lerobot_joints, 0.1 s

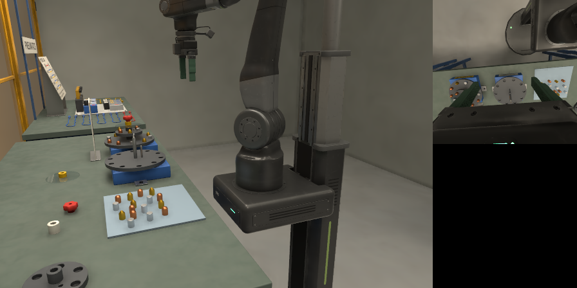R joints 55 2 92 0 85 -55, 191 -302 329, 0 0 -100, 0 100 0, 110. Torso joints 480. Base. Camera 503 847 417, -33 -90 -27, -94 34 -2
{"j1.pos": 55.0, "j2.pos": 2.3, "j3.pos": 92.4, "j4.pos": 0.0, "j5.pos": 85.4, "j6.pos": -55.0, "grip.pos": 100, "t1.pos": 479.9, "forward.pos": 0.0, "left.pos": 0.0, "turn_left.pos": 0.0}

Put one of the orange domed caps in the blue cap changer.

{"j1.pos": 53.6, "j2.pos": 2.3, "j3.pos": 92.5, "j4.pos": 0.0, "j5.pos": 85.2, "j6.pos": -53.6, "grip.pos": 100, "t1.pos": 479.9, "forward.pos": -0.2, "left.pos": 0.0, "turn_left.pos": 0.0}
